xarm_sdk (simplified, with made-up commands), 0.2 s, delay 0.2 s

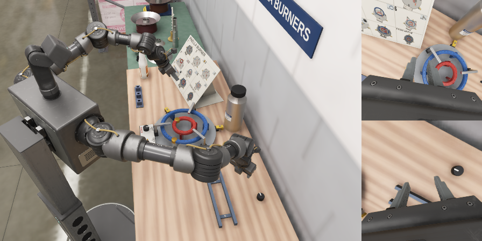R 518 -626 1008, 28 3 -96, 0 -100 -3, 58. L 699 -47 1188, 45 -22 -87, -44 -90 0, 27. Base. Camera -252 -913 2138, 53 46 -71, 65 -76 -1
right.set_servo_cartesian([518.4, -626.1, 1007.8, -178.3, -16.5, -0.7])
right.set_gripper_position(448)
left.set_servo_cartesian([698.8, -47.0, 1187.8, -179.8, -30.1, -26.0])
left.set_gripper_position(210)
base.move(0.0, 0.0, 0.0)

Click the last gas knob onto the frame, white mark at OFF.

right.set_servo_cartesian([512.5, -721.5, 965.5, -179.7, -15.3, -6.0])
left.set_servo_cartesian([699.2, -46.6, 1187.2, -179.8, -30.0, -26.0])
